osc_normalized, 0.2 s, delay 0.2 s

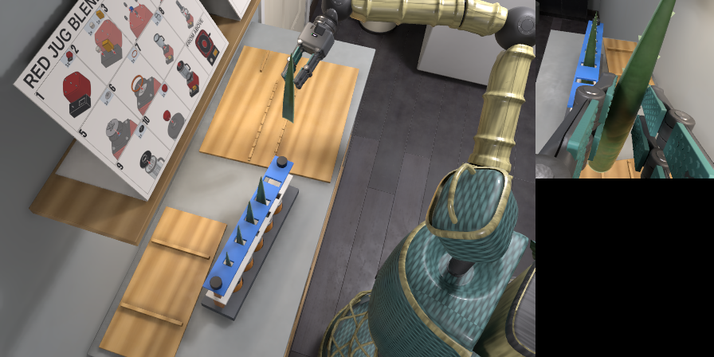R 650 -181 1211, -3 91 -41, 100 3 -2, 26. Base. Camera 145 605 2223, 31 -41 -86, -80 -60 0

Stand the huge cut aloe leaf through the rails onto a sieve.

[-0.108, 0.253, 0.061, -0.025, 0.003, 0.083, 0.54, 0.000, 0.000, 0.000]
